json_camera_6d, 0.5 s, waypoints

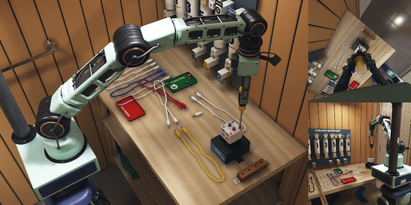R 304 -26 1234, 9 71 70, -14 70 -70, 28. Base. Camera 2037, -9 -71 -70
{"arm": {"position": [0.304, -0.026, 1.234], "rotation": [0.986, 0.037, -0.162, -0.141, 0.704, -0.696], "gripper": 0.028}, "base": [0.000, 0.000, 0.000]}

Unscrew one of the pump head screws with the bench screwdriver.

{"arm": {"position": [0.303, -0.032, 1.229], "rotation": [0.567, 0.546, -0.616, -0.819, 0.452, -0.354], "gripper": 0.000}, "base": [0.000, 0.000, 0.000]}
